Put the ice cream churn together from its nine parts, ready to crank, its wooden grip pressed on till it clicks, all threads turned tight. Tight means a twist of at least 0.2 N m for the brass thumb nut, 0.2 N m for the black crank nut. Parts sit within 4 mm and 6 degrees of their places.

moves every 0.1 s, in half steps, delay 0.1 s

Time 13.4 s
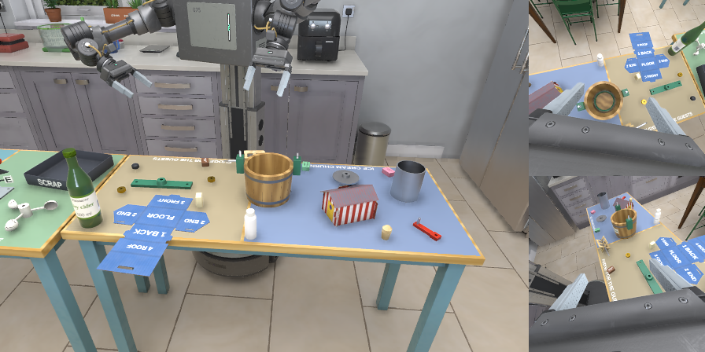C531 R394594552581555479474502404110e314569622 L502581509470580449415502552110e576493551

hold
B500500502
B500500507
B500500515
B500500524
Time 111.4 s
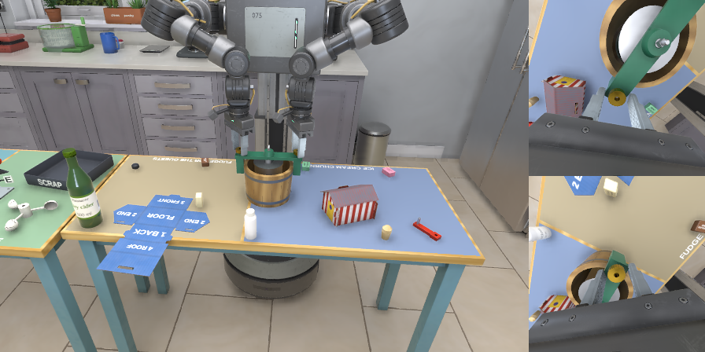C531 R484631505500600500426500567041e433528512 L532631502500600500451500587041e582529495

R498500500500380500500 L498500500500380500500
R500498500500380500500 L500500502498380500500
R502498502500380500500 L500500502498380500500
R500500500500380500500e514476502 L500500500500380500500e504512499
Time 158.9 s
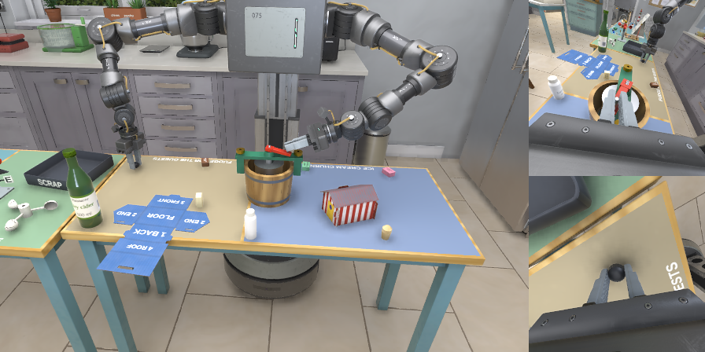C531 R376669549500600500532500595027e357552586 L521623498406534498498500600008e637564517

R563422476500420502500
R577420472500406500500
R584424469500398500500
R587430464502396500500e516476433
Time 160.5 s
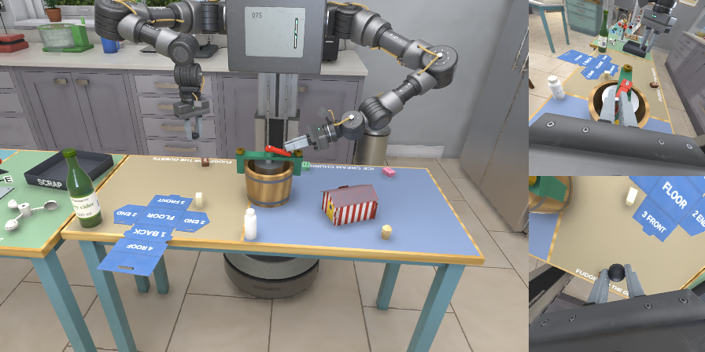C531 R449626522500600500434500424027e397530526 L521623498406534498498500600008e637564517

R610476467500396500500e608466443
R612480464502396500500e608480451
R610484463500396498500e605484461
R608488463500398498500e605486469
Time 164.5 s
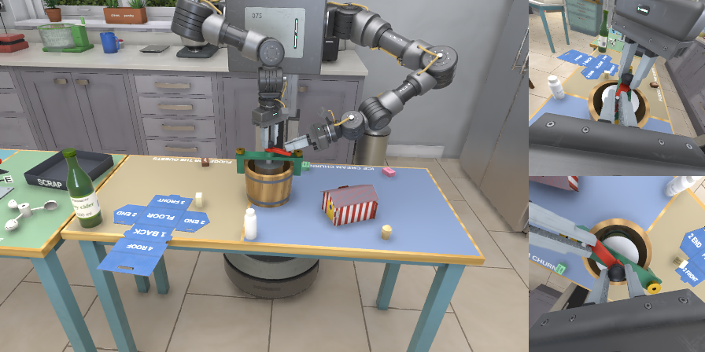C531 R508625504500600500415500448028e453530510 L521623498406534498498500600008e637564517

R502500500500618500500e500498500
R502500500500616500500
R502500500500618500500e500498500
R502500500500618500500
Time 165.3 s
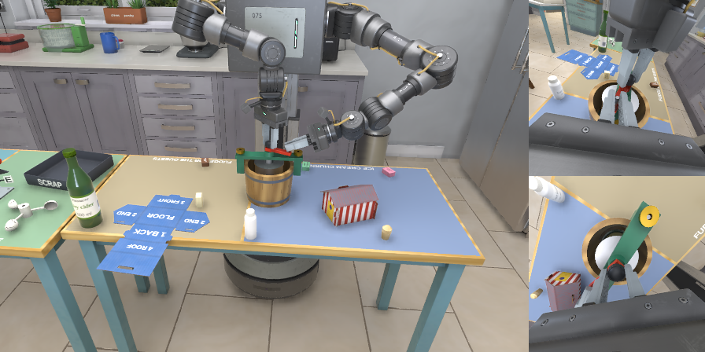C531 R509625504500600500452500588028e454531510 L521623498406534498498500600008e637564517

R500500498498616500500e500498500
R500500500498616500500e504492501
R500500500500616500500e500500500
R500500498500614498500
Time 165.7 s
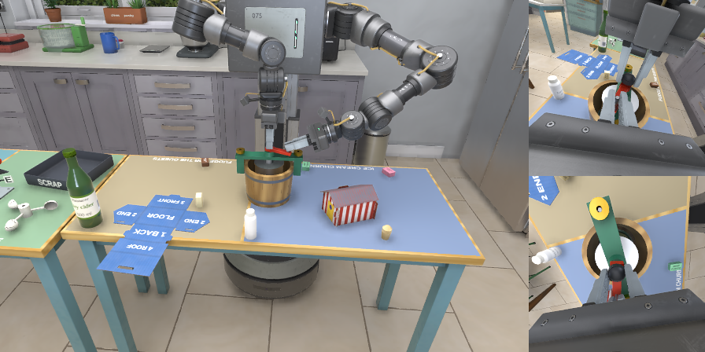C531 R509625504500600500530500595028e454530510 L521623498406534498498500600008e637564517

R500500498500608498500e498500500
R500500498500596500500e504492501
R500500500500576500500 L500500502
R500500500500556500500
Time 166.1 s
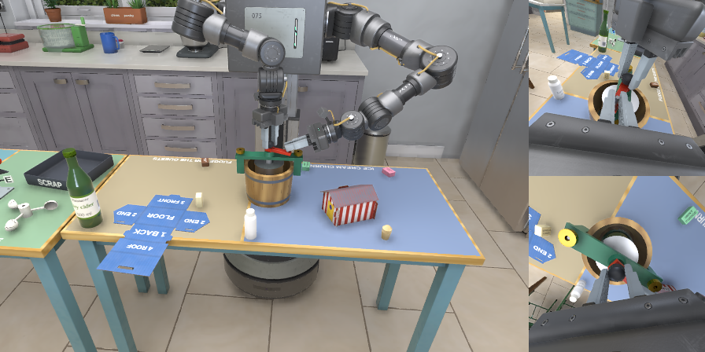C531 R508625503500600500582500557028e454531510 L521623499406534498498500600008e637564517

R500500500500532500500
hold
hold
hold
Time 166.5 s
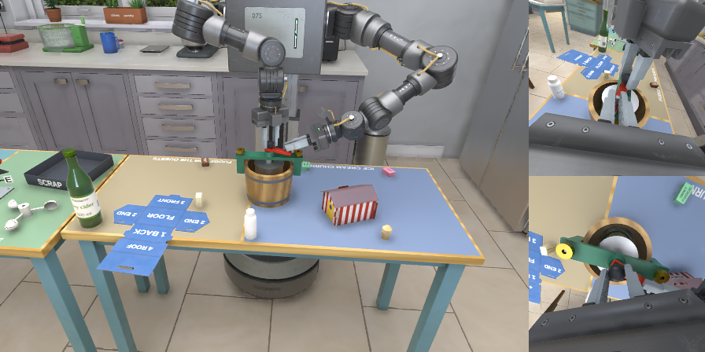C531 R508625503500600500590500545028e453532510 L521623499406534498498500600008e637564517

R500500500500482500513
R500500500500460500500
R500500500500434500500
R500500500500416500500e507476503
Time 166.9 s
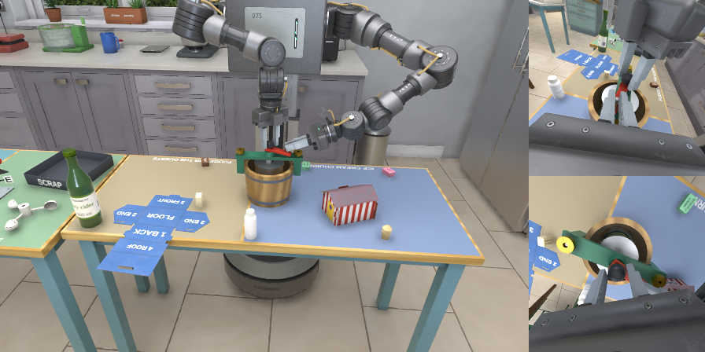C531 R508625503500600500576500565041e454531510 L521623499406534498498500600008e637564517

R500500500500398500500
R500500502500386500500
R500500502500382500500e511472504
R500498500500380500500
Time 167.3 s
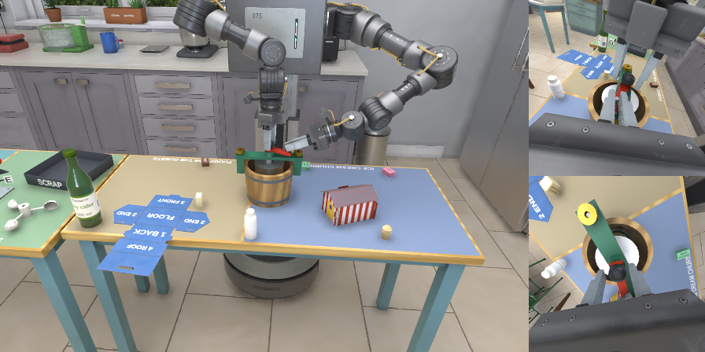C531 R509625503500600500511500599041e456525511 L521623499406534498498500600008e637564517

R498498500500380500500
R500500500500380500500e511474506
R500500500500380500500
R500500500500380500500e520470509
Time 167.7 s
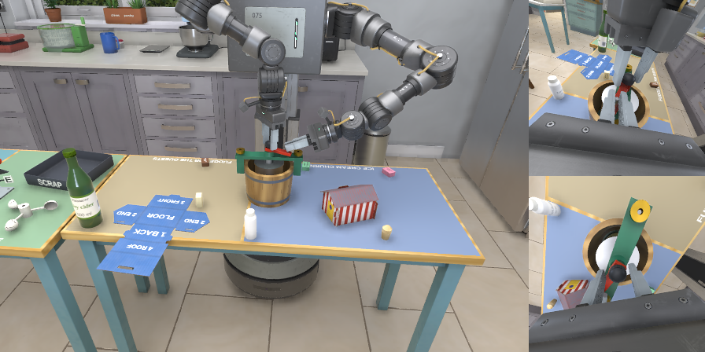C531 R509625503500600500427500568041e459520512 L521623499406534498498500600008e637564517

R500500502500380500500
R498498502500380500500e505488503
R500498500500382500500
R498500498500382500500e496502499
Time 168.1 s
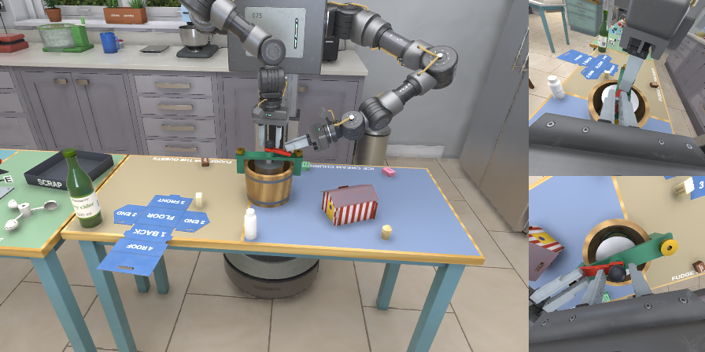C531 R508625504500600500400500502041e461516513 L521623499406534498498500600008e637564517

R500500500500382500500
R500500502500380500500e496504499 L500500500
R500500500500378500500
R500500500500380500500e496504499
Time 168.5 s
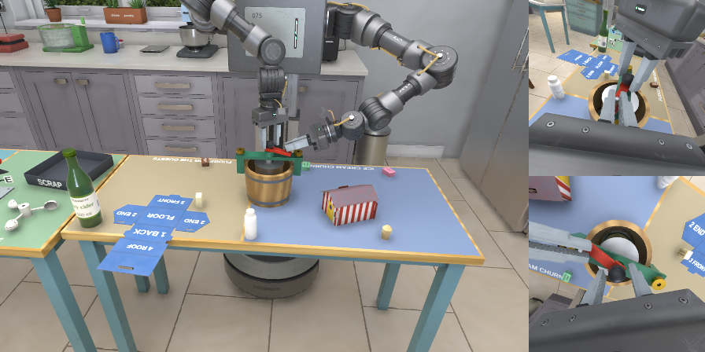C531 R508625503500600500439500421041e461516513 L521623499406534498498500600008e637564517

R500500500500382500500
R498500500500382500500e496504499
R498500500500380500500
R500500500500380500500e496504499
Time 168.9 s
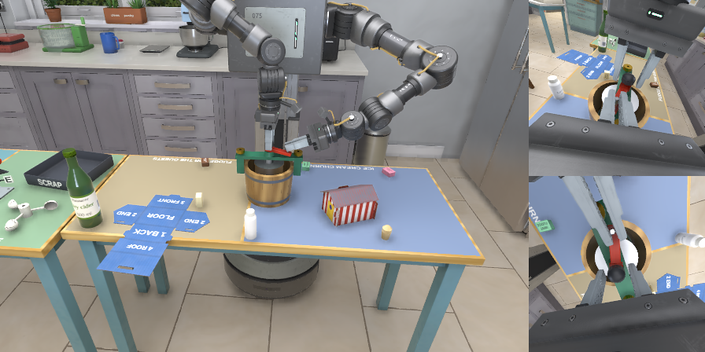C531 R508625503500600500506500400041e461516513 L521623499406534498498500600008e637564517

R500500500500380500500
R500500500500382500500e493506497
R500498500500388500500
R500500502500400500485
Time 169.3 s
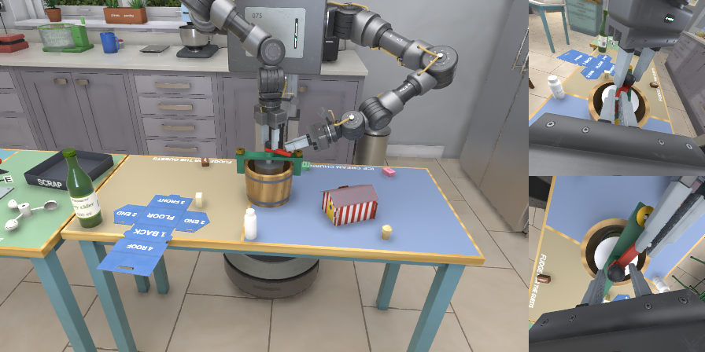C531 R508625503500600500581500442041e460516513 L521623498406534498498500600008e637564517

R500500500500422500500
R500500502500446500500
R500498500500486500500
R500498500500524500500
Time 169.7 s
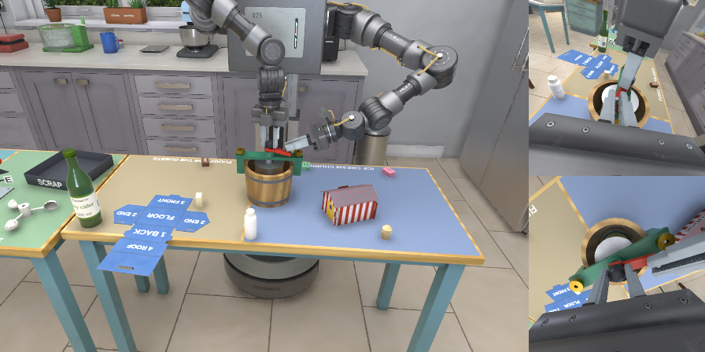C531 R508625504500600500594500466028e462514514 L521623499406534498498500600008e637564517

R500500500500558500500
R500500500500580500500
R500500500500596500500
R500500500500606500500
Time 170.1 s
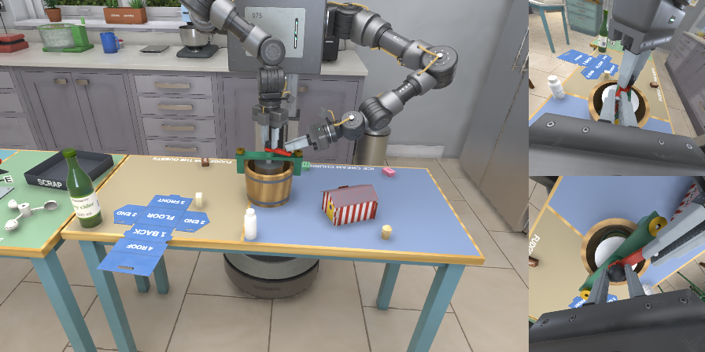C531 R508625504500600500561500421028e460518513 L521623499406534498498500600008e637564517

R500500500500612500500
R500500500500612500500
R500500500500612500500
R502500500500612498500
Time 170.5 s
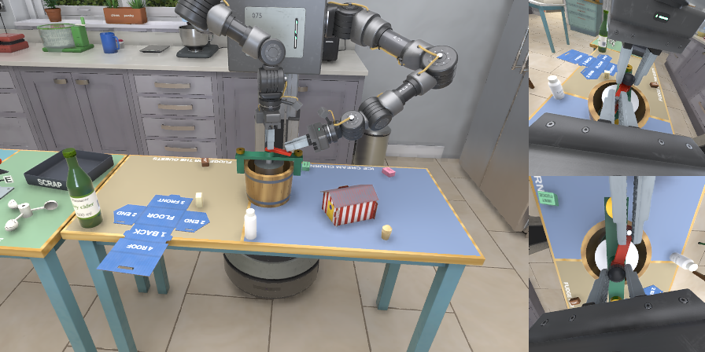C531 R508625504499600500498500400028e457523511 L521623499406534498498500600008e637564517

R502500500500612498500
R502500500500612500500e487518496
R502500500500612500500
R502500500500612500500
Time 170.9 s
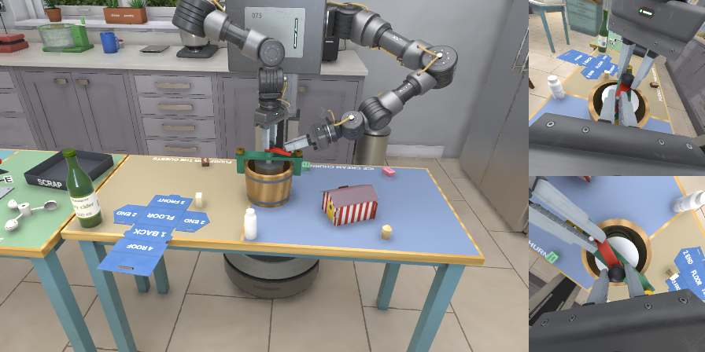C531 R508625504500600500428500430028e454528510 L521623499406534498498500600008e637564517

R502500500500612500500
R500500500500612500500e496506499
R500500498500612498500e498498500
R500500500500612498500
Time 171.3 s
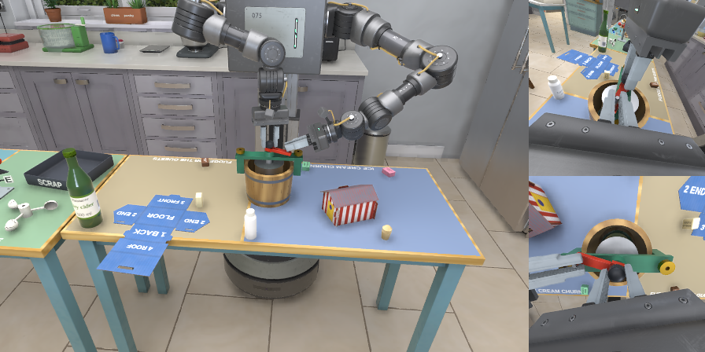C531 R508625504500600500400500500028e454530510 L521623499406534498498500600008e637564517

R500500500500612500500e498496500
R500500500500612500500
R500500500500612500500e500498500
R500500500500612500500e500498500
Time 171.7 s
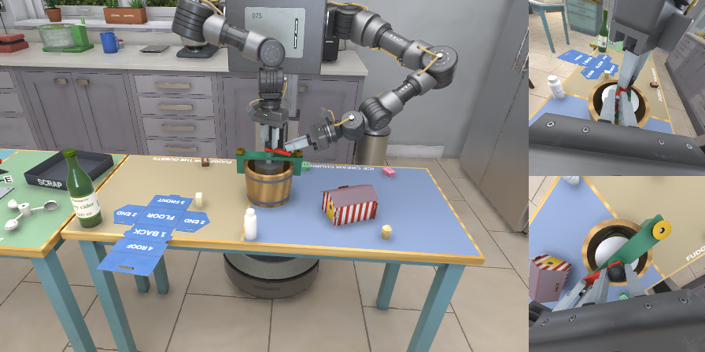C531 R508625504500600500436500577028e453531510 L521623498406534498498500600008e637564517

R500500500500612500500e500498500
R500500500500612500500e498494500
R500500500500612500500
R500500500500612500500e500500500
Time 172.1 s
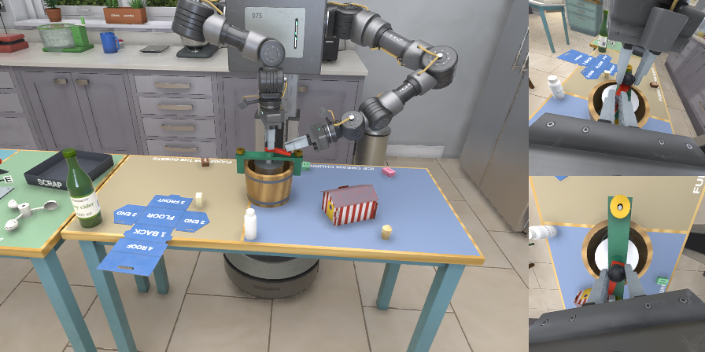C531 R508625504500600500499500600028e453531510 L521623499406534498498500600008e637564517

R500500500500612500500e500498500
R500500500498610500500
R500500500498604500500e496508499
R500500500500592500500e498492500
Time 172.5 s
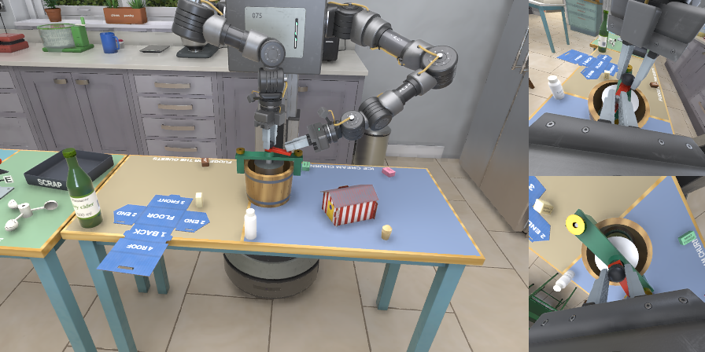C531 R508625504500600500567500574028e453532510 L521623499406534498498500600008e637564517

R500500498500574500500
R500500500500554500500
R500500500500530500500
hold
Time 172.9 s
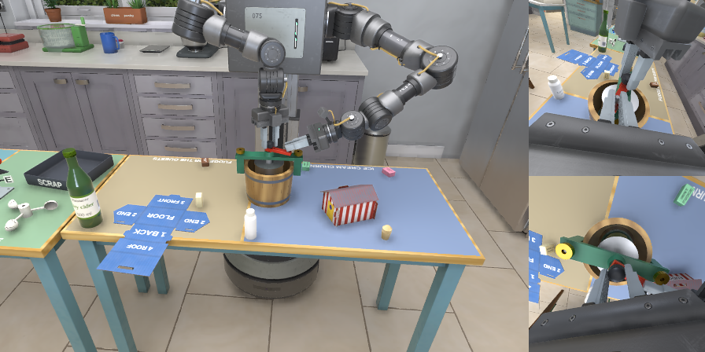C531 R508625504500600500591500542028e453532510 L521623499406534498498500600008e637564517

hold
hold
R500500500500482500513
R500498500500462500500
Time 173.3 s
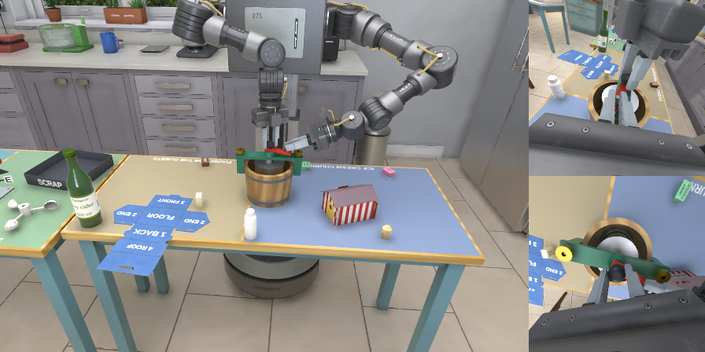C531 R508625504500600500588500548028e453532510 L521623499406534498498500600008e637564517

R500500500500438500500
R500500500500420500500e509478503
R500500502500406500500
R500498500500396498500
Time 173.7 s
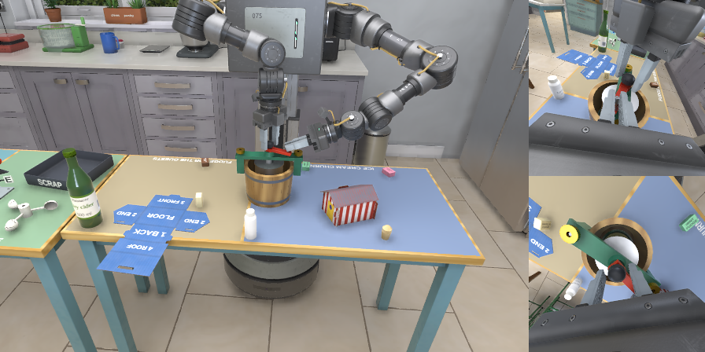C531 R508625503500600500556500583041e455528511 L521623498406534498498500600008e637564517

R500500502500390500500e511474504
R500498500500386500500
R500500500500386500500
R500500500500390500500e513474506
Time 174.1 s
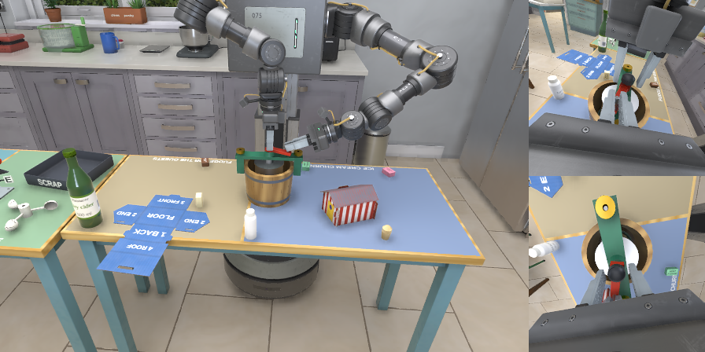C531 R508625503500600500482500598041e457523511 L521623499406534498498500600008e637564517

R498500500500390500500
R500498500500388500500
R500498500500388500500e513472508
R498500500500388500500
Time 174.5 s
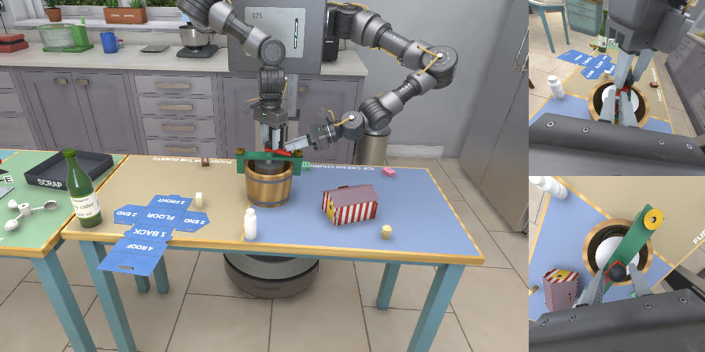C531 R508625503500600500418500558041e460518513 L521623499406534498498500600008e637564517

R498500502500388500500e505490503
R500500500500386498500
R500500500500388498500e496504499
R500500500500388500500e498502498
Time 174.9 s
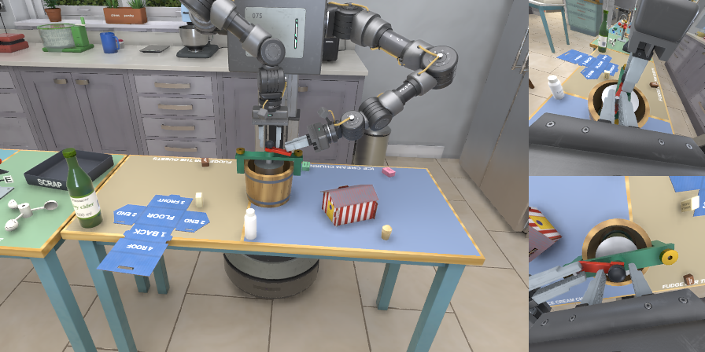C531 R508625504500600500401500484041e461516513 L521623499406534498498500600008e637564517

R500500500500388500500e495508497
R500498500500388500500
R500500500500388500500e500502500
R500500500500388500500
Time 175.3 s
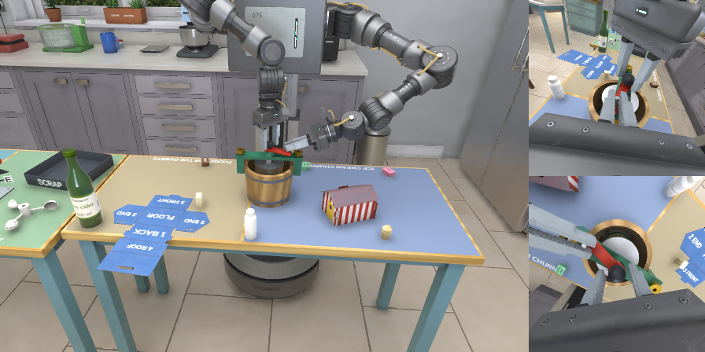C531 R508625504500600500440500420041e461516513 L521623499406534498498500600008e637564517

R500500500500388500500e496506499
R498498500500388500500
R498500500500388500500e496502499
R500500500500388500500
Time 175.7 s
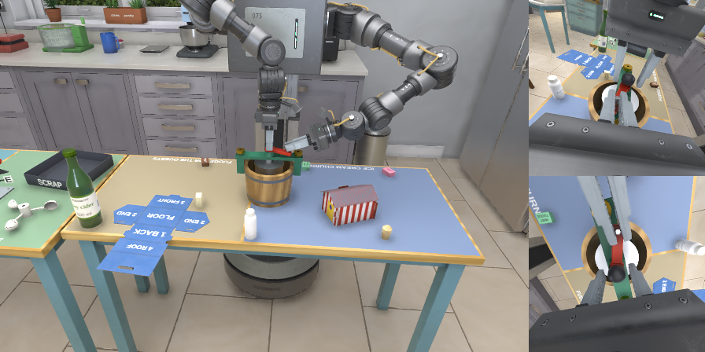C531 R508625503500600500514500401041e461516513 L521623498406534498498500600008e637564517

R500500502500388500500e498504498
R500500500500388500500e498504498
R500500500500396500500
R500500498500406500485
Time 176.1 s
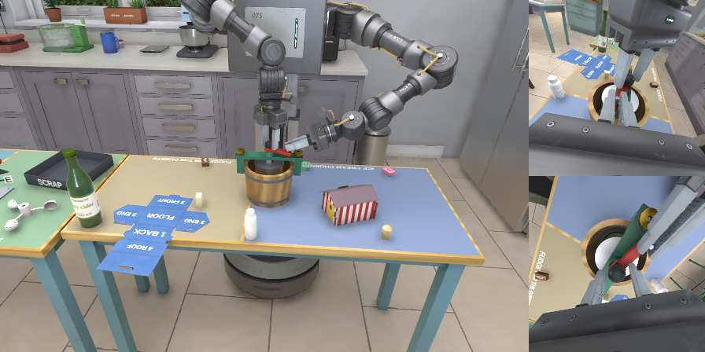C531 R508625504500600500578500438041e461516513 L521623498406534498498500600008e637564517

R500500500500426500500
R500500502500450500500
R500498502500488500500
R500498500500524500500
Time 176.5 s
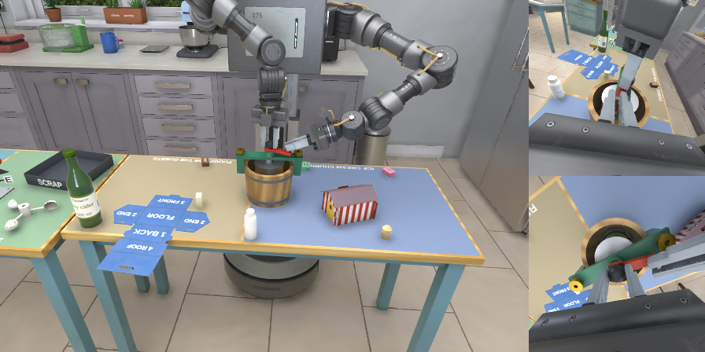C531 R508625504500600500594500467029e463514514 L521623499406534498498500600008e637564517

R500498500500558500500
R500500500500580500500
R500500500500598498500
R500500500500606498500
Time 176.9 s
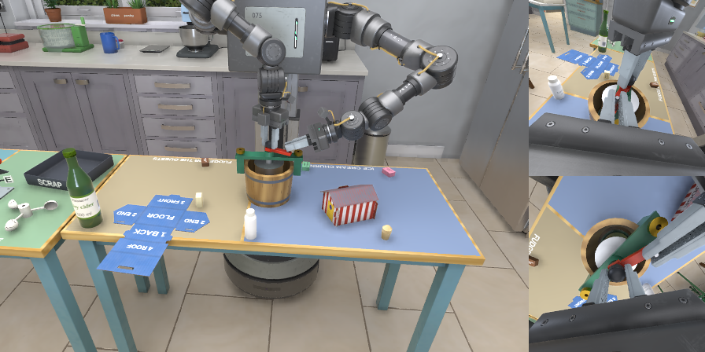C531 R508625504500600500569500427029e460518513 L521623498406534498498500600008e637564517

R500498500500612500500
R500498500500612500500
R502500500500612500500e485522494
R502500500500612498500
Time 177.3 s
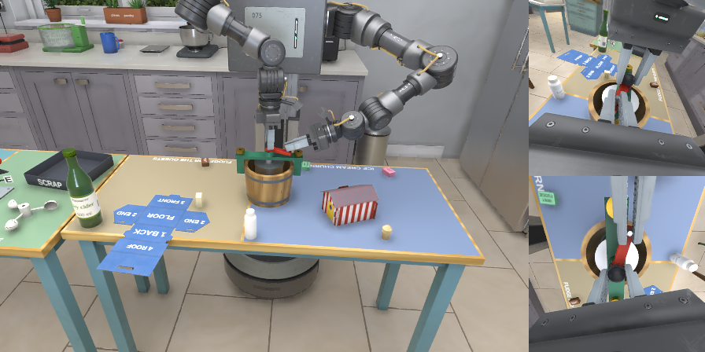C531 R508625504500600500498500400029e457523511 L521623498406534498498500600008e637564517

R502500500500612498500
R502500500500612500500
R502500500500612500500
R502498500500612500500e491518497
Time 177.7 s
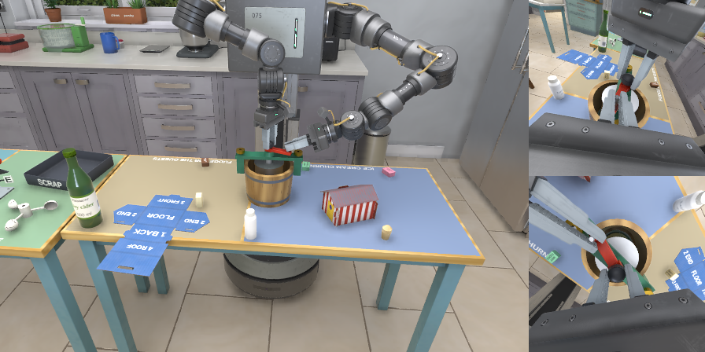C531 R508625504500600500429500430029e454529510 L521623499406534498498500600008e637564517

R500500500500612500500
R500498500500612500500e496510499
R500500500500612498500e498500500
R500500500500612498500
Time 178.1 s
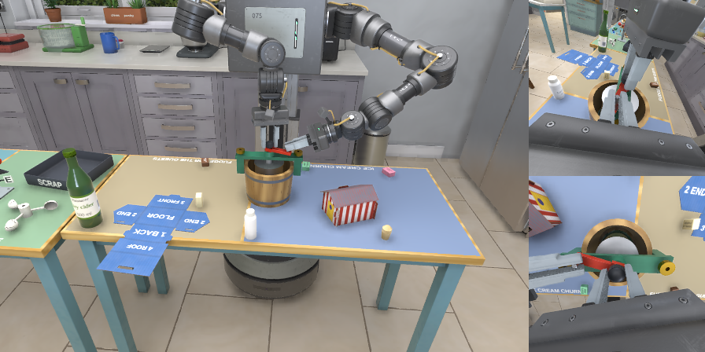C531 R508625504500600500400500499029e453531510 L521623498406534498498500600008e637564517

R500500500500612500500e500500500
R502498500500614500500e500498500
R500498500500614500500e500502500
R500500500500612500500e500500500
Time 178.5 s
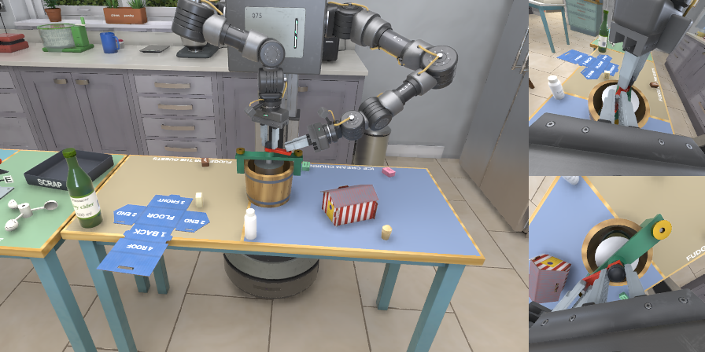C531 R508625504500600500429500570029e453531510 L521623499406534498498500600008e637564517

R500500500500612500500
R500498500500612500500e504492501
R500498500500612500500e504494501
R500498500500612500500e498496500
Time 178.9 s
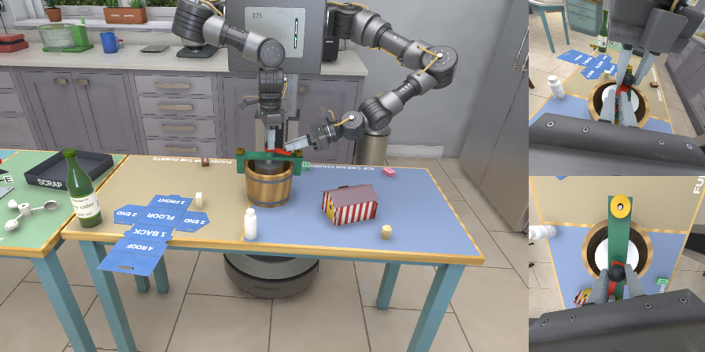C531 R508625504500600500498500600029e454531510 L521623498406534498498500600008e637564517

R500500500500612500500e500500500
R500500500500612500500
R500498500500604500500e496510499
R500500500500592500500e500502500
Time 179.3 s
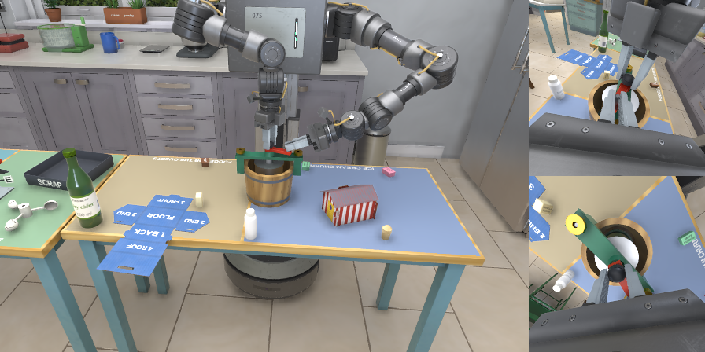C531 R508625504500600500567500574029e453532510 L521623498406534498498500600008e637564517

R500500500498574500500e504486501
R500498500498554500500
R500498500500530500500
hold
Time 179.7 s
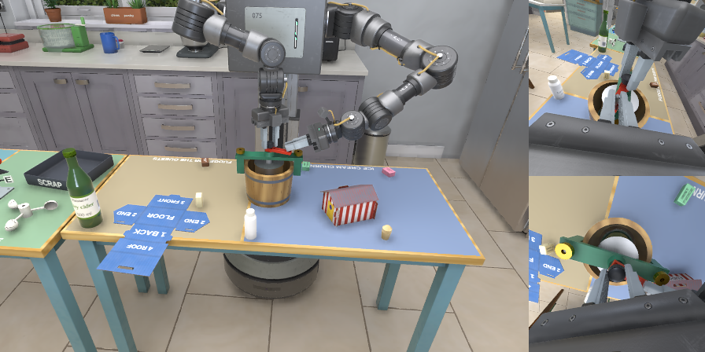C531 R508625504500600500591500542029e454531510 L521623499406534498498500600008e637564517

hold
hold
hold
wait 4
R500498502500482500513
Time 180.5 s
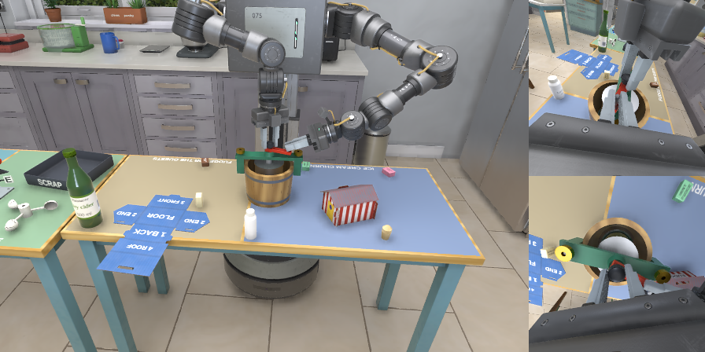C531 R508625504500600500590500543029e453531510 L521623498406534498498500600008e637564517

R500498502500462500500
R500498500500440500500
R498498500500422500500
R498500500500404500500e505474503
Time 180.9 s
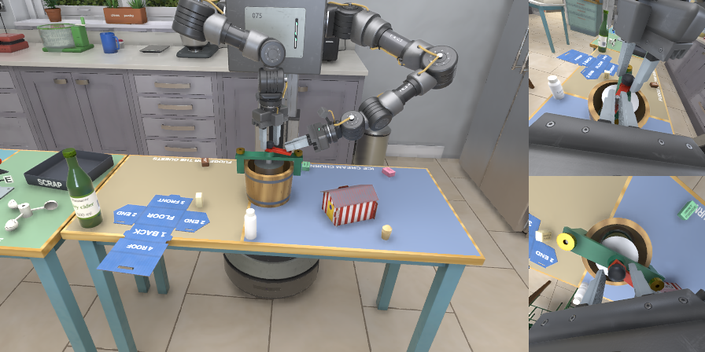C531 R508625504500600500563500578042e454529510 L521623499406534498498500600008e637564517

R500500500500394500500
R500500500500388500500
R500498502500388500500e509474505
R500498500500388498500
